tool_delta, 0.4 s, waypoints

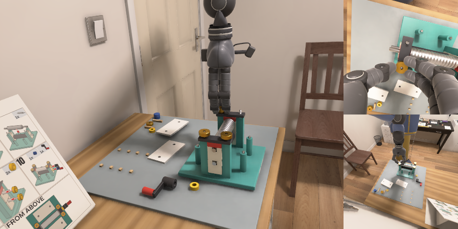R 115 282 723, 1 100 -1, -27 0 -96, 14, tips 0 -20 176, 15 15 177, -15 18 178. Camera 429, -3 38 92, 100 8 0

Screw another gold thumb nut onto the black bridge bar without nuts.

R500502500500500589486t500511496i500496498m500491497
